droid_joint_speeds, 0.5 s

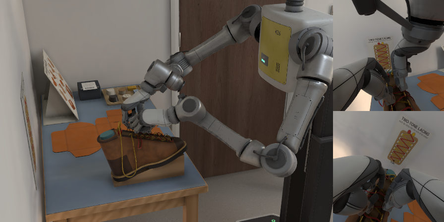R joints 51 27 -57 103 24 -86 76, 674 -16 209, 1 12 -99, 100 -2 0, 0, tips 18 43 123, 20 57 124, 7 48 69, -11 46 62. L joints 27 24 -45 109 -7 -52 78, 667 16 219, 39 -50 -77, -91 -7 -41, 4, tips 17 -36 122, 19 -65 124, 7 -47 80, -11 -43 71. Torso joints 833. Base. Camera 941 1406 935, -24 -88 -41, -96 27 -2

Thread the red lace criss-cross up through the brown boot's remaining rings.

[0.00, 0.00, 0.00, 0.00, 0.00, 0.00, 0.00, 1.00, 0.000, 0.000, 0.000, 0.000, 0.000, 0.000, 0.000, 0.000, 0.000, 0.000, 0.000, 0.000, -0.01, -0.01, 0.01, -0.01, 0.01, 0.04, 0.00, 0.96, 0.000, 0.000, 0.000, 0.000, 0.000, 0.000, 0.000, 0.000, 0.000, 0.000, 0.000, 0.000, 0.000, 0.000, 0.000, 0.000]
